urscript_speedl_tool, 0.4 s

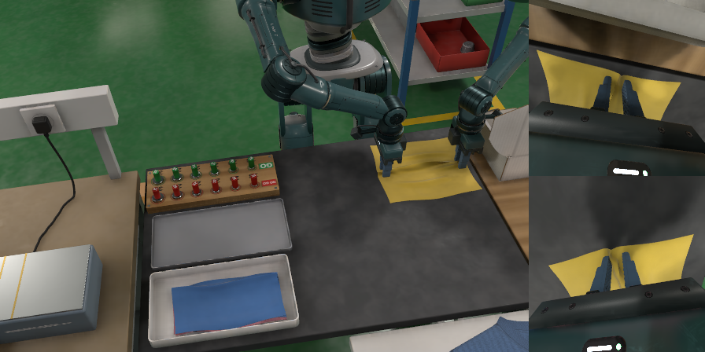R 255 1084 1058, 1 100 1, -10 -1 99, 19. L 465 1083 1075, 1 100 0, 10 0 -99, 19. Base. Camera 1097, -5 72 70, 100 7 0

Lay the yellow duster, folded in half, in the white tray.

speedl(in_tool([0.000, -0.001, -0.002, 0.00, 0.01, 0.00]), a=5) # right
rq_move(228) # right
speedl(in_tool([0.001, 0.002, 0.001, 0.00, -0.02, 0.00]), a=5) # left
rq_move(228) # left
set_base([0.000, 0.000, 0.000])
